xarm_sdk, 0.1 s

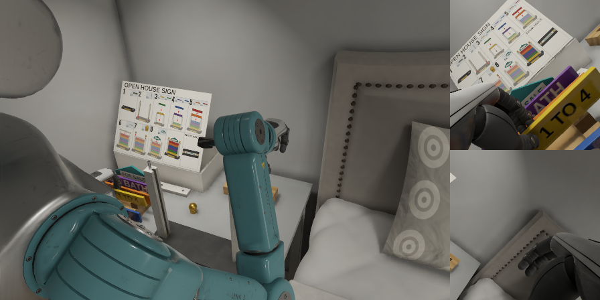R 476 -157 1181, 32 4 -95, 94 12 32, 49, tips 15 15 124, 24 78 125, 7 78 126. L 408 461 829, 32 8 -94, -92 -22 -33, 4, tips 15 -38 124, 24 -57 125, 7 -56 125. Base. Camera -51 -478 1613, 63 55 -55, 63 -78 -6
right.set_servo_cartesian([476.0, -157.3, 1181.1, 161.1, 0.2, 97.4])
right.set_gripper_position(430)
right.move_thumb(14.6, 14.7, 124.2)
right.move_index(23.5, 78.1, 125.5)
right.move_middle(6.7, 78.4, 125.7)
left.set_servo_cartesian([407.6, 461.0, 829.4, -160.8, 0.0, -76.3])
left.set_gripper_position(33)
left.move_thumb(15.2, -37.9, 124.0)
left.move_index(23.5, -56.8, 124.7)
left.move_middle(6.9, -56.3, 125.4)
base.move(0.0, 0.0, 0.0)

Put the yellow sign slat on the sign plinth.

right.set_servo_cartesian([475.9, -157.4, 1181.2, 161.1, 0.2, 97.4])
right.set_gripper_position(433)
right.move_index(23.3, 78.5, 125.4)
right.move_middle(6.7, 78.5, 125.6)
left.set_servo_cartesian([407.9, 461.2, 865.5, -160.7, 0.0, -76.4])
left.set_gripper_position(0)
left.move_thumb(16.1, -50.6, 119.1)
left.move_index(22.6, -51.3, 122.9)
left.move_middle(6.2, -50.6, 122.8)
base.move(0.0, 0.1, 0.0)
